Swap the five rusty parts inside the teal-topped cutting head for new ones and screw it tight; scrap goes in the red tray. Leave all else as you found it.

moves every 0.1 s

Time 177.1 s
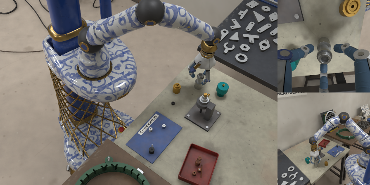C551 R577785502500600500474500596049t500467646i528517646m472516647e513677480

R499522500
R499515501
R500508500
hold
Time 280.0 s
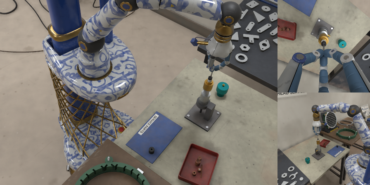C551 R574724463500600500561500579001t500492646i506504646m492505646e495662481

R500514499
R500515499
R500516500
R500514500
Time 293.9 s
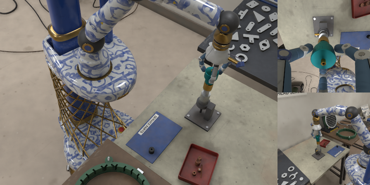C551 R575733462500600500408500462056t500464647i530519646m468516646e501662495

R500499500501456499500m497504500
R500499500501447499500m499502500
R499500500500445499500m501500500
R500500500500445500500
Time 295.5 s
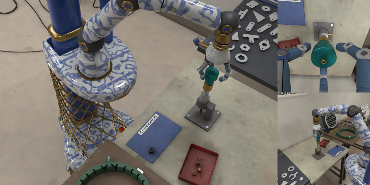C551 R575733462500600500591500542062t500461647i533519646m466519646e496662482

R499499500500445499500
R499499500500445499500
R500500500500446500500
R500500500500446500500
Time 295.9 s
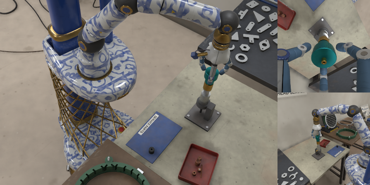C551 R574733463500600500520500598062t500461647i533519646m466519646e495663479

R500500500500445499500
R500500500500445499500
R500499500500450500500
R500499500500469500500
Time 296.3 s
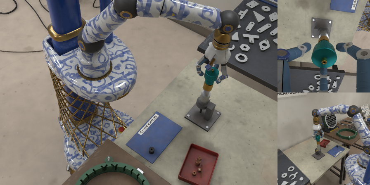C551 R575733462500600500452500588062t500461647i533519646m466519646e494664475

R500500500500489500500
hold
hold
Rt500503500i498499500m502499500
Rt500505500i496498500m504498500
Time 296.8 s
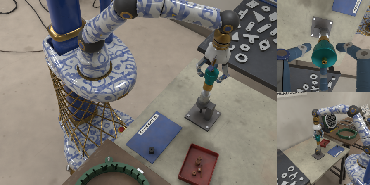C551 R575733462500600500444500583061t500461647i533519646m466519646e494664474

Rt500505500
Rt500505500i497498500m504498500
Rt500505500i497498500m504498500
Rt500505500i497498500
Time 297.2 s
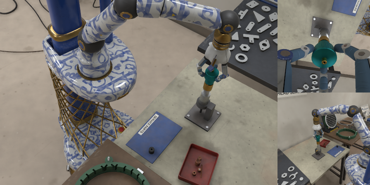C551 R575733462500600500444500583050t500468647i529517646m471516646e494664474

Rt500502500i497498500m504498500
Ri499499500m501500500
Rt500508497i490494497m510494497
Rt500516494i481489492m518489492
R500500500500504500500t500521491i475486488m524486488
R499499500500523500500t500520492m523487489
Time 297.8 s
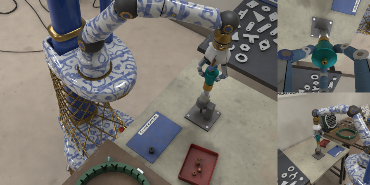C551 R575733462500600500450500587045t500471646i527516646m474515646e494664475

R499499500500544500500i477486489
R500499501500553500500
R500499501500555500500
R500499501500555501500
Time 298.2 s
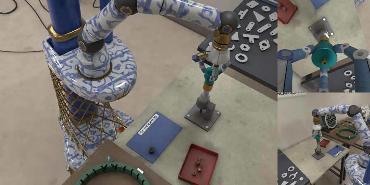C551 R575733462500600500517500599044t500471646i527516646m474515646e495663478

R500499501500555501500
R500499500500555501500
R500499501500555500500
R500499501500555500500
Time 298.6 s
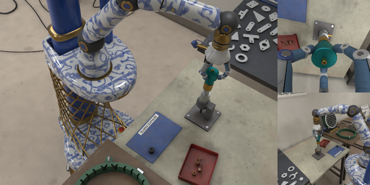C551 R574733462500600500589500545044t500470646i527515646m474515646e496662482

R500499501500555501500
R501499500500555501500
R501499500500555501500
R500499500500555501500
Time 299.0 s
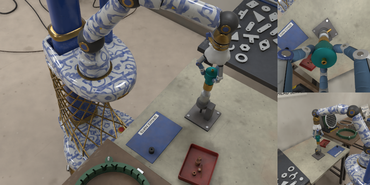C551 R574733462500600500593500464044t500470646i527515646m474515645e497662485

R501499500499555501500
R501499500499555501500
R501499500500555500500
R501499500500556500500
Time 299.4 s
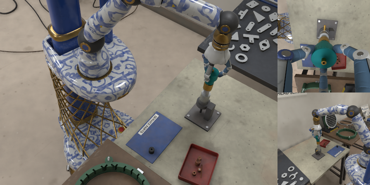C551 R574733463500600500535500406044t500470646i527515646m474514645e498662489

R501499500500556500500
R501500499500555501500
R501500499500555501500
R501499499499555501500
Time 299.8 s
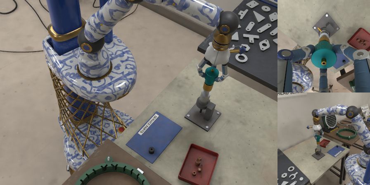C551 R574733463500600500463500407044t500470646i526516645m474514646e499662492

R500499499499555500500
R500500499500555500500
R500500499500551501500
R500500499500532501500
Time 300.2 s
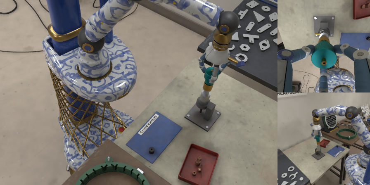C551 R575733463500600500405500468044t500470646i526516645m474515646e501662495

hold
R500499499500502500500
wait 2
Rt500514495i483489493m517490493
R500500499500499500500t500505498i494496498m506496498
Rt500499500i501500500m500501500
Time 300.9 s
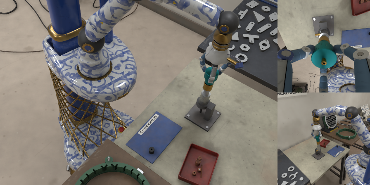C551 R575733463500600500404500473045t500470646i526516646m473515646e501662495

R500500499500498500500t500499500i501501500m499501500
R500500499500497500500t500499500i502501500m499501500
R500500500500492500500t500498500i502501500m499501500
R500500500500474500500t500496500i503501500m498502500
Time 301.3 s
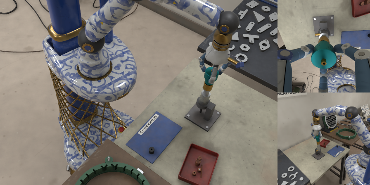C551 R575733463500600500406500466050t500468646i529517646m471516646e501662495

R500500500500456499500i502501500m498502500
R500499500500447499500t500498500
R499499500500445500500t500499500
R500499500500445500500t500499500i501500500m499501500
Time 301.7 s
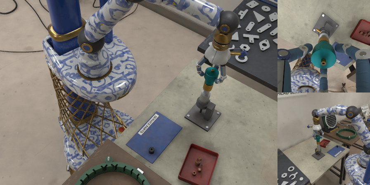C551 R575733463500600500453500412055t500464646i530518646m469518646e499662492

R500500500501446499500
R500500500501446499500t500499500i502500500
R500499500500445500500i501501500
R500499500500445500500t500499500i501501501
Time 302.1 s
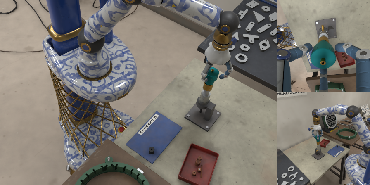C551 R575733463500600500534500406058t500463646i532518646m468518646e498662489

R499500500500446500500
R499500500501446499500
R500500500501445499500
R500500500500445500500
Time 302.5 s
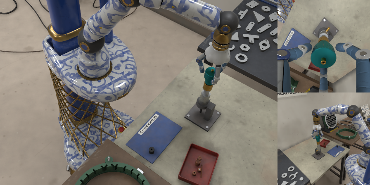C551 R575733463500600500592500461059t500463646i532519647m468518646e497662486

R500500500500445500500
R500499500500446500500
R500499500500446499500
R500500501501445499500
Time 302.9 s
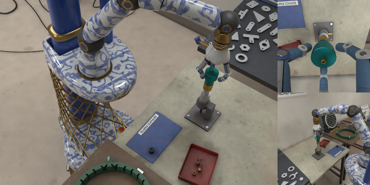C551 R575733463500600500591500542059t500463646i532519647m468518646e496662483

R500500500501445500500
R500500499500446500500
R500500500500446499500
R500499501500445499500
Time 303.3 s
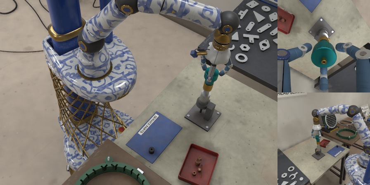C551 R575733463500600500530500595059t500463646i532519647m468518646e495663479

R500499500500445499500
R500500500500446500500
R499500500500450500500
R500500500500468499500
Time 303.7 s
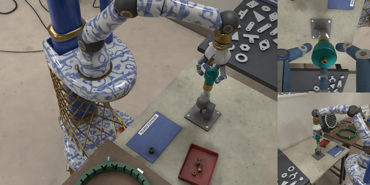C551 R575733463500600500452500588059t500463646i532519647m468518646e494664475

R500500500
R500500500500499500500
hold
Rt500502500i498498500m502499500
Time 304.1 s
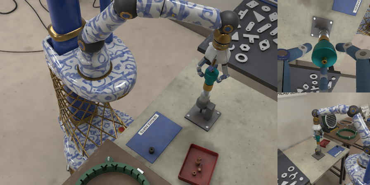C551 R575733463500600500444500583059t500463646i532519647m468518646e494664474

Rt500504500i496497500m504498500
Rt500504500i496497500
Rt500504500i495497500m504498500
Rt500504501i499500500m504498501
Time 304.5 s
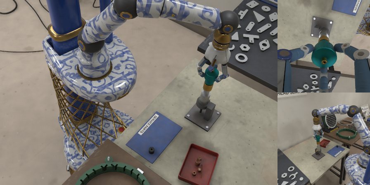C551 R575733463500600500444500583050t500467646i529517647m472516646e494664474

Rt500504500
Rt500501500i498499499m500499500
Rt500507497i488493496m509494496
Rt500514494i478487491m518489491
Rt500520492i473485488m524486488
R500499500500504500500
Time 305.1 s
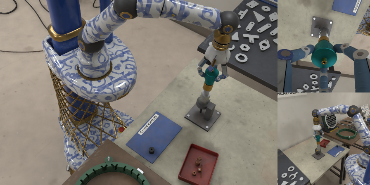C551 R575733463500600500444500583045t500470646i527516646m474515646e494664474

R500499500500523500500i475486488
R500499500500544500500
R500499500500553500500t500518493i476485488
R500499500500555501500
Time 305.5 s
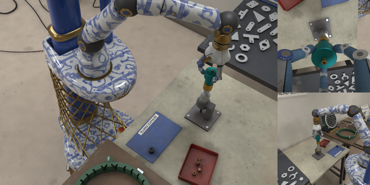C551 R575733463500600500496500600045t500470646i527516646m474515646e495663477

R500499500500555501500
R500499500499555501500
R500499501499555501500
R500499501500555500500
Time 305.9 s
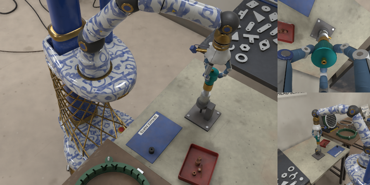C551 R575733462500600500571500570045t500469646i527515646m474514646e496663481

R500499500500555500500
R500499500500555501500m524489489
R500499501500555501500
R500499501500555501500
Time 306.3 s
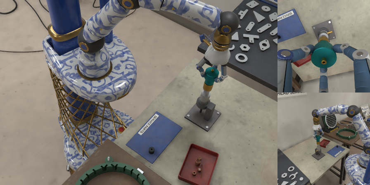C551 R574733462500600500600500494045t500469646i527515646m474514646e497662485

R500499501500555501500
R500500501500555501500
R501500501499555501500
R501499500500555501500
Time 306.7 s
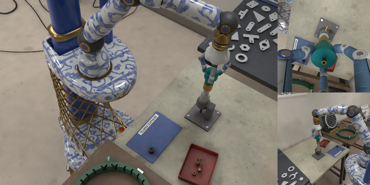C551 R574733462500600500562500422045t500469646i527515646m474515646e498662488

R501499500500555500500
R501500500500555500500
R501500500500556501500
R501500500500555501500
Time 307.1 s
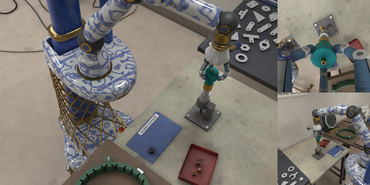C551 R574733463500600500483500401045t500469646i527515646m474514646e499662491

R501500500500555500500
R501500500500555500500
R501500499500555501500
R501500499500552501500
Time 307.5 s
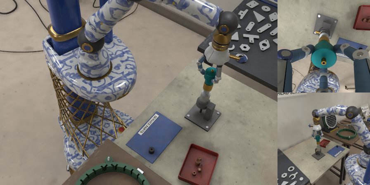C551 R574733463500600500416500446045t500470646i527515646m474515646e500662494

R501500499499532500500
R501500499500511500500i477485490
hold
hold
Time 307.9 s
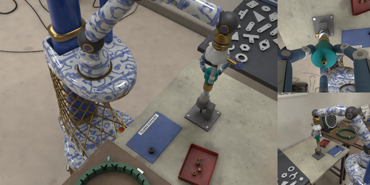C551 R574733463500600500404500473045t500470646i527516646m474515646e501662495

R500500500500500500500
hold
hold
hold
R500500500500500500500
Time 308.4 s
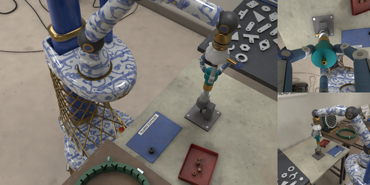C551 R574733463500600500404500473045t500470646i527516646m474515646e501662496

hold
hold
hold
R500500499500499500500t500513495i483489493m517491493
Rt500504499i495497499m505497499
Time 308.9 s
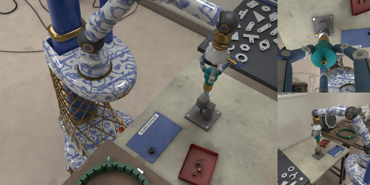C551 R574733463500600499404499472045t500470646i527516646m474515646e501662496

R500500499501499500500t500499500i501500500m500501500
R500500499501498499500t500499500i501500500m499501500
R500500499500497499500t500498500i502501500m499501500
R500500499500493500500t500498500i502501500m499501500
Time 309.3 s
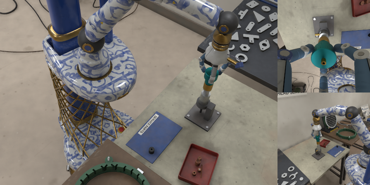C551 R574733463500600500405500469050t500467646i529517647m471516646e500662495

R500500500500476500500t500496500i504502500m498502500
R500500500500459500500t500497500m498502500
R500499500500451500500i502501500m498502500
R500499500500449499500m498501500
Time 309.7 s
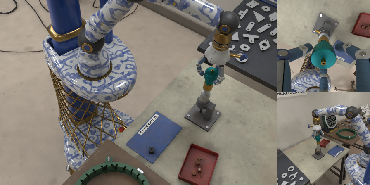C551 R575733463500600500440500420057t500464646i532518647m469518647e500662493

R500500500501449499500t500499500
R499499500501450500500
R500499500500450500500m499500500
R500500500500449499500
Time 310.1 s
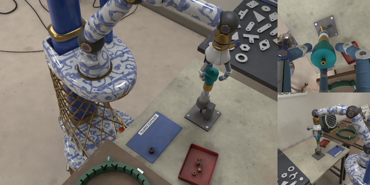C551 R575733463500600500503500400058t500463646i532518647m468518647e499662490

R500500500500449499500
R500499500501450500500
R500499500500450500500
R500500500500449499500
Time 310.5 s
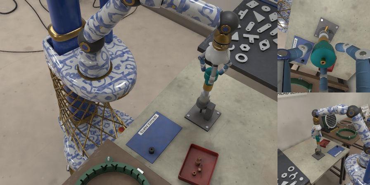C551 R575733463500600500572500430058t500463646i532518647m468518647e498662487

R499500500501449500500
R500500500501450500500
R500500500500450499500
R500500500500449499500
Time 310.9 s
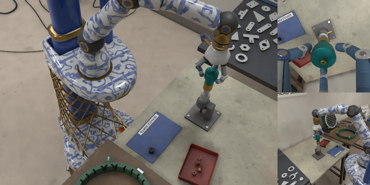C551 R574733463500600500600500510058t500463646i532518647m468518647e496662484

R500499500500449500500
R500500500500450500500
R500500500500450500500
R500499500500450499500
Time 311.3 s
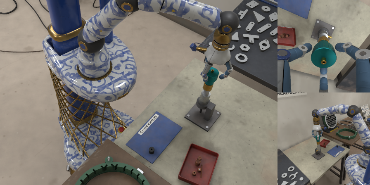C551 R575733463500600500565500576058t500463646i532518647m468518647e496663481

R500500500500449499500
R499500500500453500500
R500499500500471500500
R500500500500490500500
